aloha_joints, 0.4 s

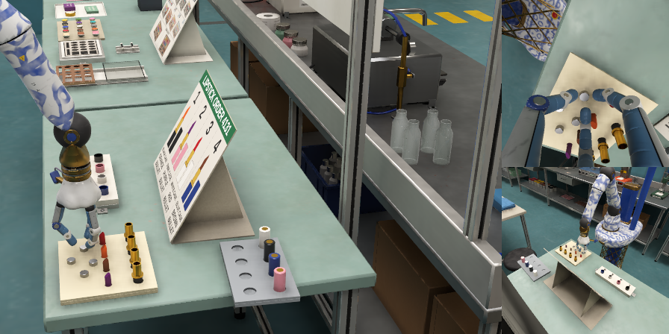R joints 1 26 -1 130 2 24 -5, 407 -13 42, 0 1 -100, 100 1 0, 27, tips 0 -21 147, 18 11 147, -19 11 147. Torso joints 587. Base. Camera 418 -1474 883, 22 88 -43, 97 -24 0
[0.018, 0.456, -0.025, 2.262, 0.039, 0.427, -0.084, 0.19, 0.000, -0.021, 0.147, 0.018, 0.011, 0.147, -0.019, 0.011, 0.147, 0.587, 0.000, 0.000, 0.000]

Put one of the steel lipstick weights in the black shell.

[0.019, 0.474, -0.023, 2.262, 0.040, 0.407, -0.086, 0.19, 0.000, -0.021, 0.147, 0.019, 0.011, 0.147, -0.019, 0.011, 0.147, 0.587, 0.000, 0.000, 0.000]
